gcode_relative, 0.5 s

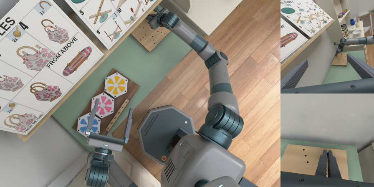R 644 -625 57, 62 -15 -77, -25 -97 0, 5. L 465 -63 479, 35 -89 -29, -92 -27 -27, 128. Camera 382 -136 1201, 3 -4 -100, -84 -54 -1

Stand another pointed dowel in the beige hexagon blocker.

T1 G91 G1 X-1.7 Y0.6 Z2.8 A0.0 B0.3 C0.0 S27.7
